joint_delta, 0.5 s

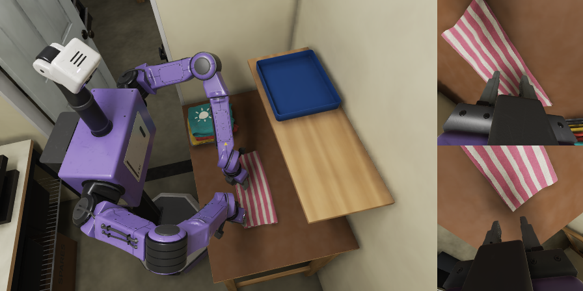R joints 118 24 32 114 -86 -41 19, 464 -142 87, 21 4 -98, 96 -22 19, 40. L joints 110 7 45 101 -76 -51 -19, 468 17 86, 20 -3 -98, -83 53 -19, 40. Torso joints 842. Base. Camera 507 -485 1223, -11 51 -85, 99 7 -8

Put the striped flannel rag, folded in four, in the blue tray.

R483491521483509491485500 L506510490512492507511500 T501 B500500497
